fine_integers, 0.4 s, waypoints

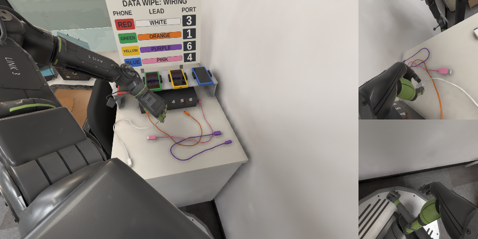R 43 -219 411, 13 57 -81, 9 -82 -57, 96, tips 15 -12 123, 21 106 124, 4 106 125, -13 107 122, -28 104 102. L 360 361 947, 29 -2 -96, 8 100 0, 4, tips 15 -34 124, 16 -62 126, 6 -46 62, -10 -43 56, -22 -42 50. Base. Head 37 50. Camera 81 48 1432, 52 38 -77, 60 -80 0
4288,-21869,41142,-25242,-641,-1966,9600,1496,-1207,12305,2111,10568,12423,396,10635,12531,-1254,10672,12161,-2814,10439,10221,36042,36092,94688,1078,28462,-182,439,1524,-3441,12440,1605,-6191,12631,635,-4569,6238,-1045,-4271,5579,-2217,-4213,5049,0,0,0,6387,8734

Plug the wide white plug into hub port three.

4281,-21876,41134,-25242,-645,-1975,9600,1492,-1200,12307,2112,10562,12425,393,10631,12533,-1256,10666,12164,-2815,10434,10224,39450,37122,93798,-6015,27799,936,54,1826,-5872,11486,1946,-3648,11599,625,-4494,6288,-1019,-4226,5621,-2170,-4194,5064,7,6,-1,6382,8733
